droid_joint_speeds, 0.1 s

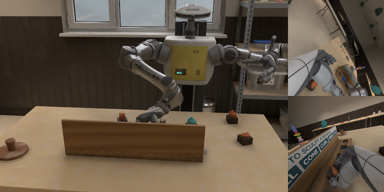R joints 92 31 -89 62 -135 83 -20, 855 -147 40, 74 6 -67, 7 -100 -1, 26, tips 14 20 134, 16 75 135, 7 49 68, -11 47 60. L joints 5 81 20 124 -97 43 -60, 536 289 258, 48 -88 -6, -79 -46 41, 104, tips 9 10 133, 25 -112 135, 6 -113 135, -11 -113 131. Torso joints 551. Base. Camera 1819 17 601, -92 -16 -36, -17 99 -1

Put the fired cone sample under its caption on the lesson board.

[0.01, 0.01, 0.00, 0.01, 0.01, 0.01, -0.01, 0.77, 0.000, -0.051, 0.010, -0.001, 0.050, 0.010, 0.000, 0.000, 0.000, 0.000, 0.000, 0.000, 0.00, 0.00, 0.00, 0.00, 0.00, 0.00, 0.00, 0.00, 0.000, 0.000, 0.000, 0.000, 0.000, 0.000, 0.000, 0.000, 0.000, 0.000, 0.000, 0.000, 0.000, 0.000, 0.000, 0.00]
